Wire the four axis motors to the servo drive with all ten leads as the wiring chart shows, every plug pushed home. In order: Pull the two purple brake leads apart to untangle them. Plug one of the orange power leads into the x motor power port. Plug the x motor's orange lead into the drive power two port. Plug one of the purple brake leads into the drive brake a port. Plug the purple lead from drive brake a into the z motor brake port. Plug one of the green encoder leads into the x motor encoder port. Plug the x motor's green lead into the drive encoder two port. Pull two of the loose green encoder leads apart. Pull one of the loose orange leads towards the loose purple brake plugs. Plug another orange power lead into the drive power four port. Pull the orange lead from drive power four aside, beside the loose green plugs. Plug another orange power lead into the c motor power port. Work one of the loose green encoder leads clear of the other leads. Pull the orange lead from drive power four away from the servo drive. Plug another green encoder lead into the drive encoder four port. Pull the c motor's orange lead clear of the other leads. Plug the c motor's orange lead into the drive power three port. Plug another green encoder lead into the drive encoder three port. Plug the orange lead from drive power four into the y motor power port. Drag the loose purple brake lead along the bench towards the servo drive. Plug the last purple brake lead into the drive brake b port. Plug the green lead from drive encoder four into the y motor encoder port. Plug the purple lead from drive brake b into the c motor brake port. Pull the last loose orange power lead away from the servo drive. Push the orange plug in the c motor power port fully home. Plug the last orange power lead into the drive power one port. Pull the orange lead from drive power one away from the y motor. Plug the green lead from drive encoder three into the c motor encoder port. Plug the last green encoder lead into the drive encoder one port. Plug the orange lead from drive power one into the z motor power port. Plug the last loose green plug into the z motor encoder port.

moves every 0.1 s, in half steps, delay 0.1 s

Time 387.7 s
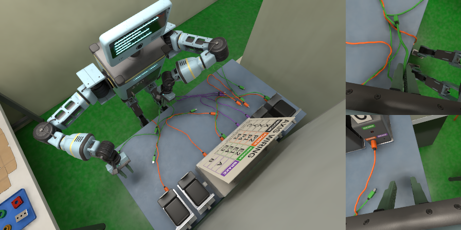C564 R424763290532587462424500435031e331711331 L467768398479595478428500569004e547690435

L503492495500496500500
L507486487502492499500
L512476478503486497500
L515466473505482497500
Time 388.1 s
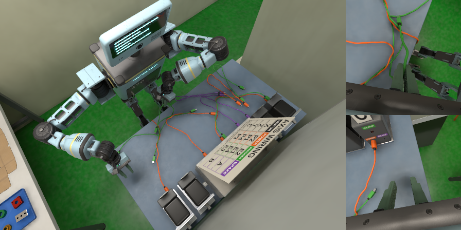C564 R424763290532587462424500435031e331711331 L468765395481596478424500565004e546687435

L518460467505480497500
L519460464505478497500
L518464461505476497500
L514470458505474495500e481474487
